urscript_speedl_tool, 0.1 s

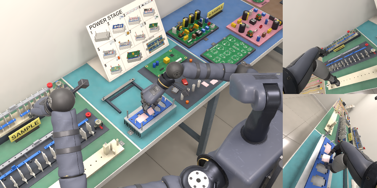R 47 1270 1025, -14 98 11, -78 -4 -62, 14, tips 16 26 124, 15 67 125, 7 43 68, -10 41 61, -22 40 55. L -287 980 740, 0 100 0, 77 0 -64, 96, tips 15 12 123, 21 -106 124, 4 -106 125, -13 -107 122, -28 -104 102. Base. Camera 1333, 1 75 66, 100 -1 0

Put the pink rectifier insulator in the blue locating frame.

speedl(in_tool([0.000, 0.000, 0.000, 0.00, 0.00, 0.00]), a=5) # right
rq_move(225) # right
set_thumb([-0.007, -0.020, -0.001]) # right
set_index([-0.005, 0.026, 0.005]) # right
set_middle([0.000, 0.000, 0.000]) # right
set_ring([0.000, 0.000, 0.000]) # right
set_little([0.000, 0.000, 0.000]) # right
speedl(in_tool([0.000, 0.000, 0.000, 0.00, 0.00, 0.00]), a=5) # left
rq_move(0) # left
set_thumb([0.000, 0.000, 0.000]) # left
set_index([0.000, 0.000, 0.000]) # left
set_middle([0.000, 0.000, 0.000]) # left
set_ring([0.000, 0.000, 0.000]) # left
set_little([0.000, 0.000, 0.000]) # left
set_base([0.000, 0.000, 0.00])
